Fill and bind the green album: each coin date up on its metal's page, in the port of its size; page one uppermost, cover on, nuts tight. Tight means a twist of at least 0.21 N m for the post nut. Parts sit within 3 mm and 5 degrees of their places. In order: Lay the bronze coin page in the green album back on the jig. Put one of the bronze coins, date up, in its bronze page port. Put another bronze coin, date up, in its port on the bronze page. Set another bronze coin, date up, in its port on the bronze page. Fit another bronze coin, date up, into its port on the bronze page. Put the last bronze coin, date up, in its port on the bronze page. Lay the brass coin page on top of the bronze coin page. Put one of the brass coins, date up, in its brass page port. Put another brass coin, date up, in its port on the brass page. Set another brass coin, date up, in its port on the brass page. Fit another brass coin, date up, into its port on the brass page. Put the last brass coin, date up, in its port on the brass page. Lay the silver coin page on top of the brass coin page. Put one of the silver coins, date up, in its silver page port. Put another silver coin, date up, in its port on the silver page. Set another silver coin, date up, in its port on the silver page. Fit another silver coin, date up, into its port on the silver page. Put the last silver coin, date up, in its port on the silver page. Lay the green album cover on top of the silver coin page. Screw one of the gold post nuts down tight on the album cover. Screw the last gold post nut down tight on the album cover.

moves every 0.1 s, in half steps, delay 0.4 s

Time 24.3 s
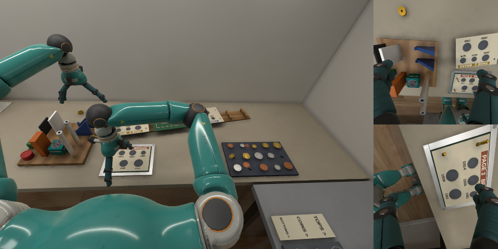C543 R443642343503600497515503599126t500417641i512582642m488582642e512596363 L393615405500600500600500506126t500588637i512413638m488413638e363573338

Rt500501501i500498501m500498501
Rt500504502i500496502m500496502
Rt500506504i500493504m500493504
Rt500506504i500493504m500493504
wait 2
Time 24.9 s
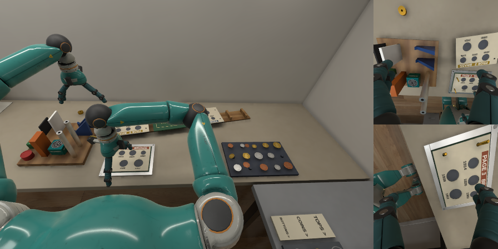C543 R443642343503600497515503599126t500417641i512582642m488582642e512596363 L393615405500600500600500506126t500588637i512413638m488413638e363573338

hold
Rt500501500
L500496500
L500488500
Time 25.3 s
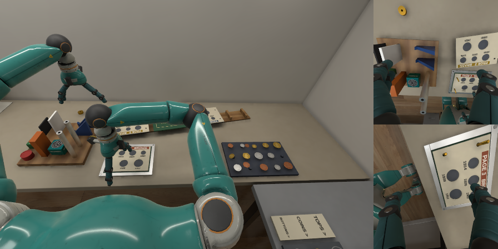C543 R443642343503600497515503599126t500423645i512575646m488575646e512596363 L393615405500600500600500506126t500588637i512413638m488413638e363573338

L494482500
L472484498
L445490498
L422496496
L418502494
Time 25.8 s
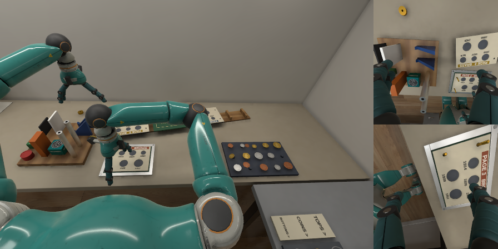C543 R443642343503600497515503599126t500425646i512574647m488574647e512596363 L393614405500600500600500506126t500588637i512413638m488413638e363573338

L427508495
L446512496
L472516498
L489516499
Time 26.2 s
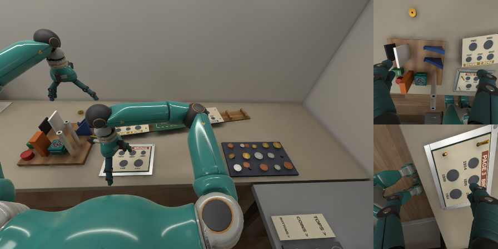C543 R443642343503600497515503599126t500425646i512574647m488574647e512596363 L382612404500600500600500506126t500588637i512413638m488413638e360573336

hold
hold
hold
R500488500t500506500i500494500m500494500
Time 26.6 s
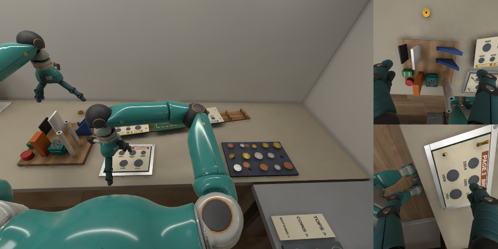C543 R443642343503600497515503599126t500425646i512574647m488574647e512596363 L371614403500600500600500506126t500588637i512413638m488413638e356575333

R500474500500502500500t500512500i500488500m500488500e505464496
R504452502500506500500t500511500m500489500e508442493
R510434502500512500500t500509499i500490499m500490499e512438490 L500500500
R522416504500516500500t500507499i500490499m500490499e529424485
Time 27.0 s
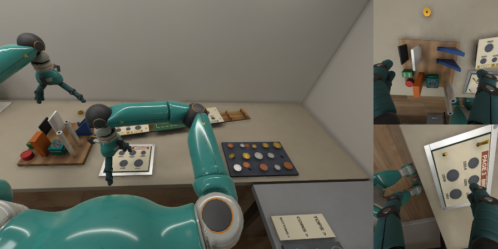C543 R443642343503600497515503599126t500425646i512574647m488574647e512596363 L370615403500600500600500506126t500588637i512413638m488413638e355576332

R539408508501520502500t500506500i500489500m500489500e547426483
R561414513501522502500t500506500i500488500m500488500e565440483
R580430518500524500500t500507500i500488497m500488497e584444477
R593450522500524500500t500508500i500488493m500488493e600456474
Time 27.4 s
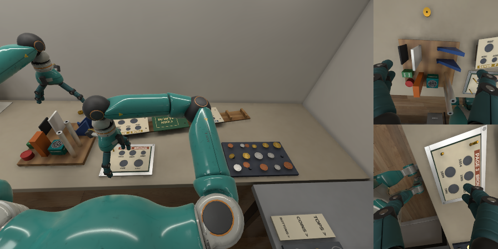C543 R444633343503600497520503598105t500438646i512561647m488560647e514586362 L370615403500600500600500506126t500588637i512413638m488413638e355576333

R602468523500526500500t500508500i500487486m500487486e605478475
R608484523500526500500t500508498i500488487m500488487
R609492525500526500500t500509494i500489491m500490491
R610498526500528500500t500509491i500490497m500490497
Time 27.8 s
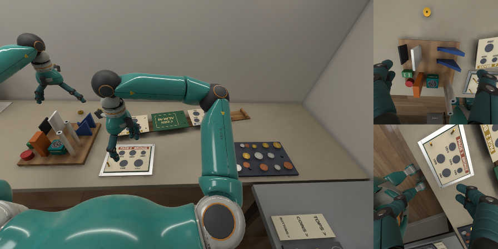C543 R456615346502600497535502594083t500446646i512546646m488546646e527572358 L370615404500600500600500506126t500588637i512413638m488413638e355576333

R609500527500528500500t500511487i500494499m500494499
R609500525500528497500t500511490i500496500m500495500e593512448
R609500525500528497500t500509494m500498500e586508441
R609500525502528499500t500507498
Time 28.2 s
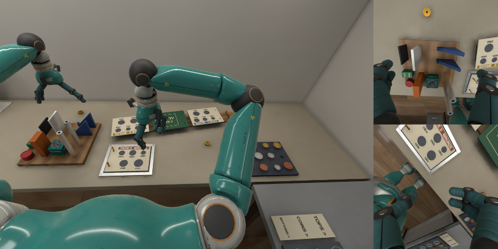C543 R479611351501600497552502585056t500456643i512530632m488530632e551570352 L370615404500600500600500506126t500588637i512413638m488413638e355576333

R609500525500530500500t500505499
R607500526500530500500t500496502i500498499m500498499
R607500526502530499500t500503500i500499500m500500499
R609500525502528499500t500503499m500501500
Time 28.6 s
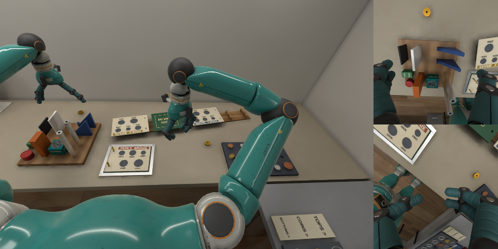C543 R502610356500600497569502572036t500470630i512524631m488523631e571573341 L370615404500600500600500506126t500588637i512413638m488413638e355576333

R609500525502528499500i500501500m500501500
R609500525502528499500
R607500526502526499500
R607500526502526499500
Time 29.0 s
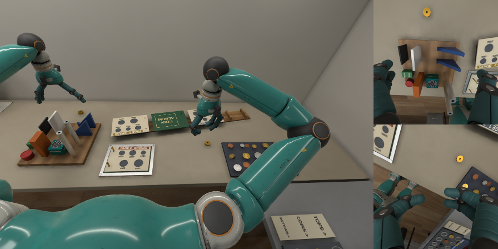C543 R526611362499600498583502555033t500472631i512522630m488522630e586577327 L370615404500600500600500506126t500588637i512413638m488413638e355576333

R609500525502526499500
R609500525502524499500
R609500525502524499500
R603500524502522499500
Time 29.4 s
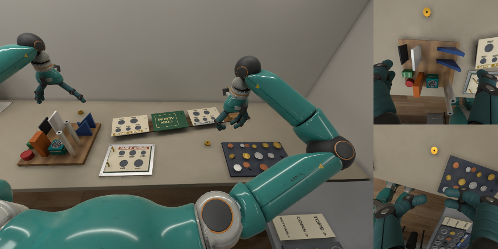C543 R549611367499600499593501537030t500476629i512523631m488523630e594580315 L370615403500600500600500506126t500588637i512413638m488413638e355576333

R598500524502520499500
R584502520500516497500
R566502515500512497500
R543502510
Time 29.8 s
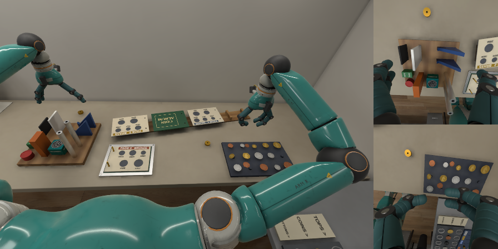C543 R572610372499600499598501519030t500476629i512523631m488523630e597581308 L370615403500600500600500506126t500588637i512413638m488413638e355576333

R525502507502502499500
R511502504
hold
hold
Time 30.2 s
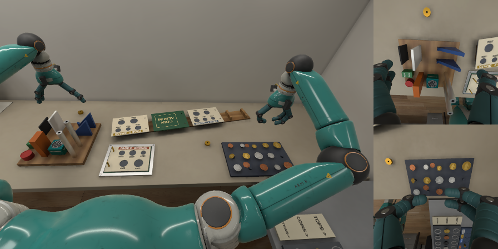C543 R591611376500600499600501507030t500476629i512523631m488523630e597581308 L370615404500600500600500506126t500588637i512413638m488413638e355576333

hold
hold
R499498493t500497500i500503500m500503500
R498496483
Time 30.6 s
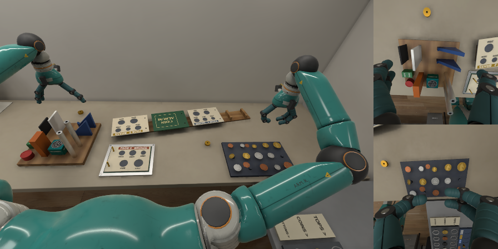C543 R594611377500600500600500506030t500476629i512523631m488523630e597582308 L370615404500600500600500506126t500588637i512413638m488413638e355576333

R500496463500502500500
R501502446
R503516431500502500500
R502534424
R502562438498502501500
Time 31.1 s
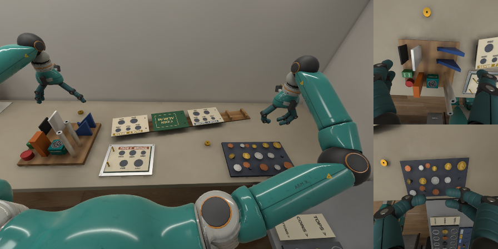C543 R594611375500600500600500506034t500474629i512525631m488525630e597581307 L370615404500600500600500506126t500588637i512413638m488413638e355576333

R500586457498504501500
R500598476499504498500e501502459
R500600484
R499594490500502500500
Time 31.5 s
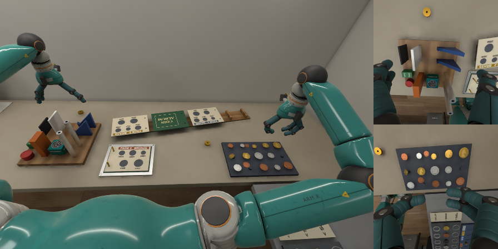C543 R595614362501600500600499505036t500473629i512526631m488526630e600580291 L370615404500600500600500506126t500588637i512413638m488413638e355576333

R500586494
R500572497500502500500
R500558500
R500540500
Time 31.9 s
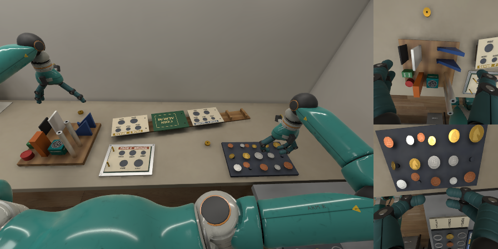C543 R594634355502600500600499503036t500473629i512526631m488526630e600579281 L370615404500600500600500506126t500588637i512413638m488413638e355575333

R500524500
R500510500
hold
hold
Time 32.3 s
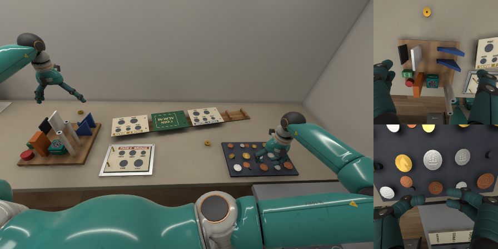C543 R595650354502600499600498501036t500473629i512526631m488526630e600579281 L370615404500600500600500506126t500588637i512413638m488413638e355576333

R500500500
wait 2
R500508500
R500514500500502500500
R500520500
R501520502
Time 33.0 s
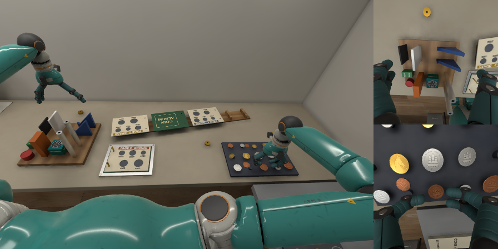C543 R595653354502600499600499501036t500473629i512526631m488526630e600579282 L370615404500600500600500506126t500588637i512413638m488413638e355575333

R501514502
R501506502t500506500i500496500m500496500
Rt500507500i500489500m500489500
hold
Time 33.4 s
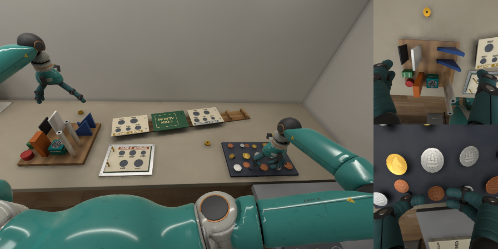C543 R595656354501600499600499500036t500473629i512526631m488526630e600579282 L370615404500600500600500506126t500588637i512413638m488413638e355575333

R499500498i500495500m500495500
Rt500500499i500500499m500500499
Rt500502498i500498498m500499498
Rt500503497i500497498m500498498
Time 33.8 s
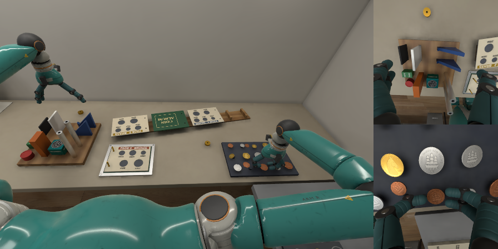C543 R595658354501600499600499500028t500477629i512522631m488522630e600579283 L370615404500600500600500506126t500588637i512413638m488413638e355575333

Ri500497498
Rt500505498i500495498m500496499
hold
hold
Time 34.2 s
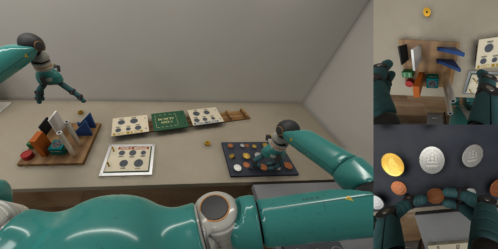C543 R595658354501600499600499500026t500477630i512520631m488520631e600579283 L370615404500600500600500506126t500588637i512413638m488413638e355576333

R502490499
R500478500
R490464501e501504492
R476460500
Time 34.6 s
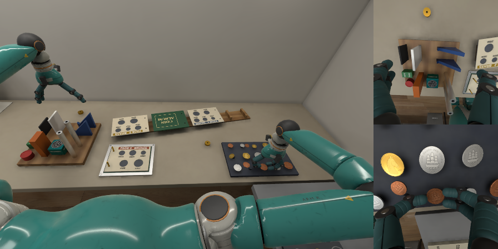C543 R595658354502600499600498500026t500477629i512520631m488520631e600579283 L370615404500600500600500506126t500588637i512413638m488413638e355575333

R443474502
R412490502500502500500
R395500501
R392500501500502500500
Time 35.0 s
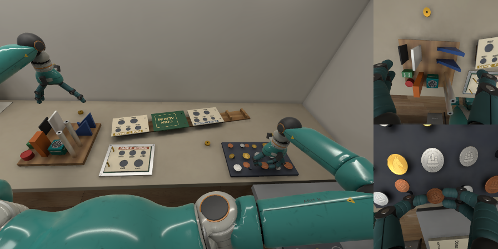C543 R594653354502600499600498500026t500477630i512520631m488520631e600579282 L370615404500600500600500506126t500588637i512413638m488413638e355576333

R392500501500502500500
R392500501501504502500
R392500501
R392500501498502501500
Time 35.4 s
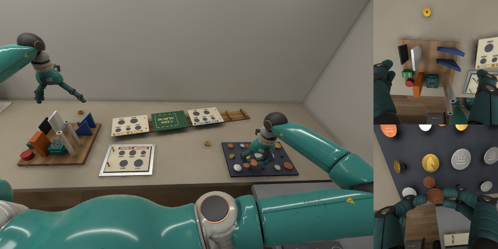C543 R578650354502600500600498499026t500477630i512520631m488520631e600580285 L370615404500600500600500506126t500588637i512413638m488413638e355576333

R391500502498502501500
R391500502498504501500e473514597
R392500501e462508599
R392500501500504500500
